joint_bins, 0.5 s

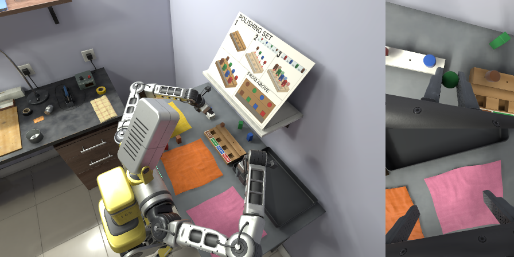R joints 132 48 -109 101 -61 98 -130, 408 -225 968, 0 0 -100, 0 -100 0, 110. L joints 100 61 -92 107 -109 72 -130, 542 279 880, 57 0 -82, 1 -100 1, 24. Torso joints 238. Base. Camera 11 -500 1881, 30 55 -78, 88 -48 -1

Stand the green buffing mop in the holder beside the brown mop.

128 128 128 128 128 128 128 255 130 83 126 130 117 144 174 48 127 128 128 128
